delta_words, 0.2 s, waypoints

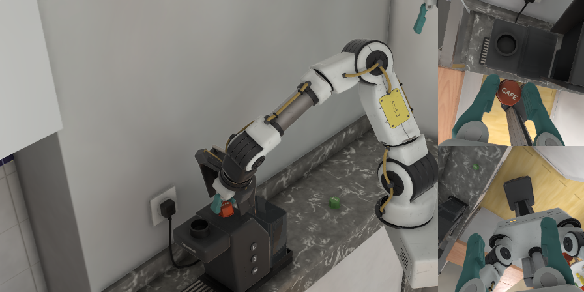R 470 746 1587, 0 100 0, 100 0 9, 72. L -46 998 1279, -29 90 32, 72 -2 69, 29. Camera 1353, -3 55 83, 100 6 0

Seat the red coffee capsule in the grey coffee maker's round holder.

R away 1 tipaway 0 L left 30 down 42 away 13 tipaway 5 ccw 1 tipleft 6 close 3
